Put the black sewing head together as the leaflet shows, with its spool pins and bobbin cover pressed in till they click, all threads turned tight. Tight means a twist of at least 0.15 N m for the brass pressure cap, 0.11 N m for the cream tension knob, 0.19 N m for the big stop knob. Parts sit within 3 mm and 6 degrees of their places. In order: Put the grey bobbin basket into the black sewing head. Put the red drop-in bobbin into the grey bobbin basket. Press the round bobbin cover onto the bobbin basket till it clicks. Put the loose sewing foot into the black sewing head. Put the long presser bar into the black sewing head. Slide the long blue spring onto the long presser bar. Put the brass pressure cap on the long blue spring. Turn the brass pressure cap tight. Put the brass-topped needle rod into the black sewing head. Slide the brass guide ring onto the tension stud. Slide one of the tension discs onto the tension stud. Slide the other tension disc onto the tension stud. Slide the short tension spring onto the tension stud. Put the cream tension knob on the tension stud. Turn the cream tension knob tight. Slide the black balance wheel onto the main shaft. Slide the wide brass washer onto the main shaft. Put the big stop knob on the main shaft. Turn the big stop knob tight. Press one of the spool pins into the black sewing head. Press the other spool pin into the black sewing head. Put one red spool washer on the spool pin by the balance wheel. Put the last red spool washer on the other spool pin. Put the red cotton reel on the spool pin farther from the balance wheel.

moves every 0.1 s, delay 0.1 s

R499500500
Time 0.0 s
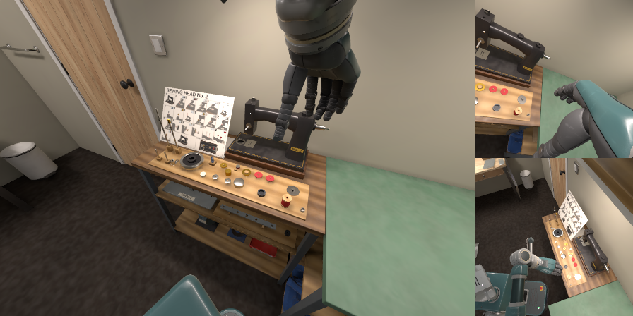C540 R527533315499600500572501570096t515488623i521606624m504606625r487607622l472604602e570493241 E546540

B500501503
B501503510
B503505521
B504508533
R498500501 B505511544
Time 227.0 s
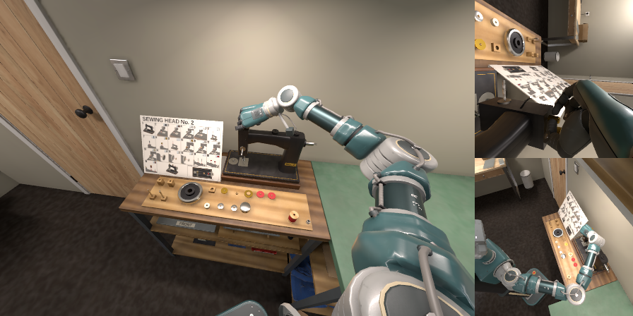C544 R507594394469573561410499456004t519532606i519558608m507544564r490542558l478541552e589564312 E479544

Rt499494501i499509499m500500506r500500504l500498503
Rt499497500m500500506l500499502
Rm500500505r500500503l501499505
Rm500500504
R499498498r500500502
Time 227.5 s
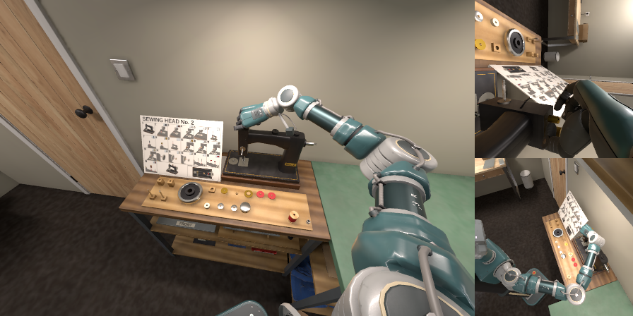C544 R507594394469573561410499456013t517527606i518567607m507544573r490542562l479539558e589564312 E479544

R499488498r500500502
R500478496t499497500i499502500l500500501e501490500
R501485483497506501500t499492500i499508500r500499501
R503504468493512501500t499491500i499508500r500499501
R504523459490516502500i499506500
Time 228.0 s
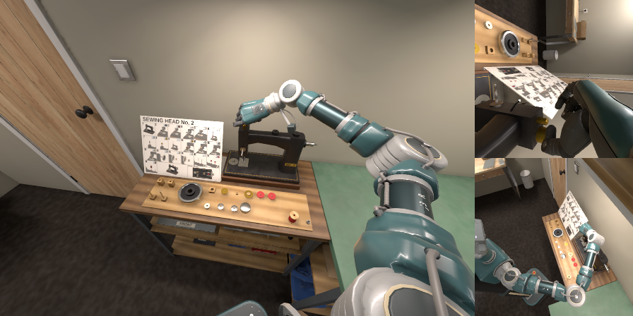C544 R507590388474575560407497464023t516521606i517573607m507544574r490541565l479539559e594561309 E479544

R502530460490517503500r500499501
R498534465489517503500
R494533471489517502500
R491531476488517502500
R489530479488517503500
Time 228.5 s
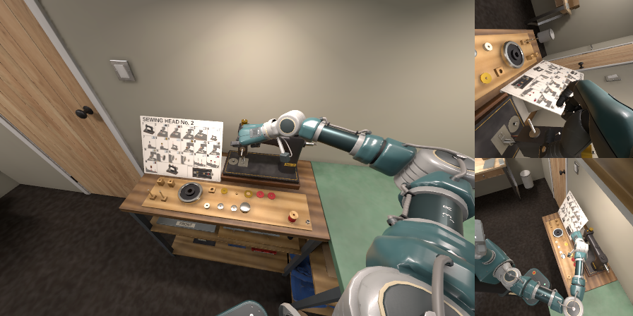C544 R507607372488585551401489495027t516518606i516575607m507544574r490540566l479539559e601562301 E479544

R487530482489517503500
R486529484489517502500
R485528487488517502500e490507510
R485528489488518502500
R483528491489517502500
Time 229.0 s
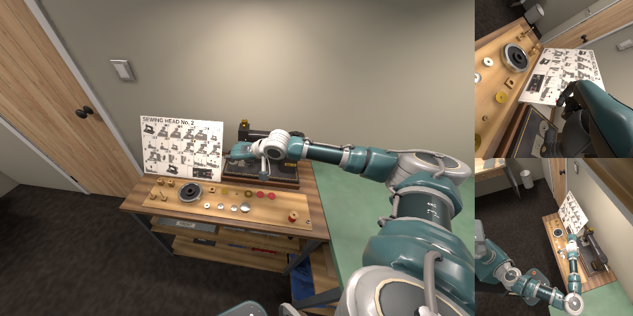C544 R501622365498593535405487527027t516518606i516575607m507544574r490540566l479539559e597566305 E479544

R483527491489517502500
R483526493488517502500
R482526494488517502500
R482528495489517502500
R482529496489517502500
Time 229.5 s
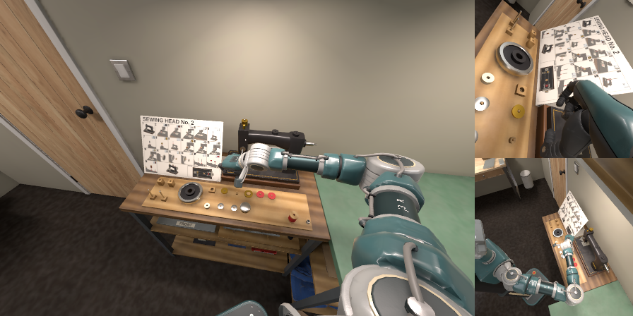C544 R492636361502599516418493556027t516518606i516575607m507544574r490540566l479539559e588575311 E479544

R482531496489517502500
R483534496490516502500
R487534496492512501500e482517505
R492530497495508501500
R496519498
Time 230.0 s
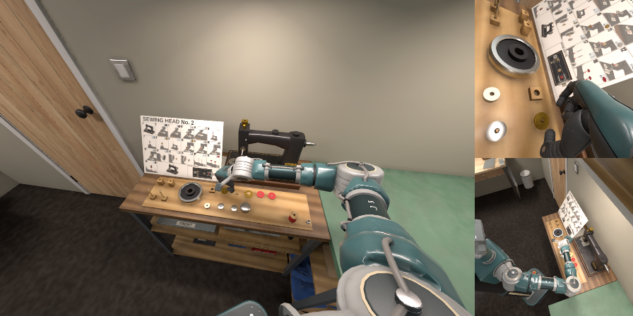C544 R485653359501600499434501575027t516518606i516575607m507544574r490540566l479539559e578584314 E479544

hold
hold
R499499499500500500500
hold
Rt500502500i500498500
R500504499
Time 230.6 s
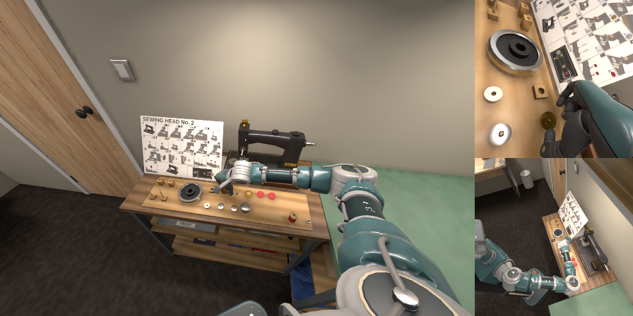C544 R485655359501600499434502575027t516518606i516575607m507544574r490540566l479539559e577586314 E479544

R501509499t500501500i500499500
R501511499t500501500i500498500
R500509500
R499506499t501504500i501495500
R499504499i501495500
